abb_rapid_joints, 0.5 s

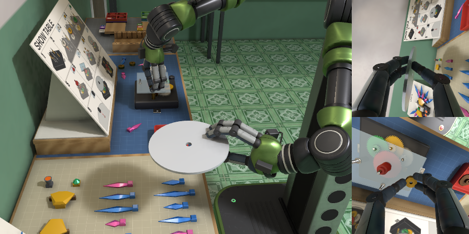R joints -29 11 68 -40 -83 -81, 497 -71 79, 0 1 -100, -44 90 1, 14, tips 0 -17 144, 12 14 146, -12 15 146. L joints 67 -13 77 61 -80 -115, 384 336 177, 88 -45 17, 15 -8 -98, 0, tips 0 9 144, 12 -7 146, -12 -6 145. Torso joints 825. Base. Camera 528 928 625, -9 -83 -56, -100 9 2
T_ROB_R: MoveAbsJ [-28.6,11.1,67.8,-39.7,-82.7,-80.7], vmax, fine, tool0;
T_ROB_R: g_MoveTo 13.7;
T_ROB_R: Set_thumb [0.0,-16.5,144.3];
T_ROB_R: Set_index [11.5,13.6,145.7];
T_ROB_R: Set_middle [-11.5,15.0,145.7];
T_ROB_L: MoveAbsJ [66.5,-13.2,77.0,61.3,-80.3,-114.7], vmax, fine, tool0;
T_ROB_L: g_MoveTo 0.0;
T_ROB_L: Set_thumb [0.0,8.7,143.8];
T_ROB_L: Set_index [11.5,-7.2,145.6];
T_ROB_L: Set_middle [-11.5,-6.4,145.5];
Set_torso [825.4];
Set_base [0.0,0.0,0.0];

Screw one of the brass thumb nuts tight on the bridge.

T_ROB_R: MoveAbsJ [-23.4,24.6,48.1,-15.0,-109.9,-22.2], vmax, fine, tool0;
T_ROB_R: g_MoveTo 0.0;
T_ROB_R: Set_thumb [0.0,5.1,134.3];
T_ROB_R: Set_index [11.5,-1.6,139.3];
T_ROB_R: Set_middle [-11.5,-0.5,139.3];
T_ROB_L: MoveAbsJ [66.4,-13.2,76.9,61.4,-80.2,-114.8], vmax, fine, tool0;
T_ROB_L: Set_thumb [0.0,-16.4,129.7];
T_ROB_L: Set_index [11.5,19.8,128.6];
T_ROB_L: Set_middle [-11.5,15.7,132.5];
Set_base [-0.2,0.0,0.0];
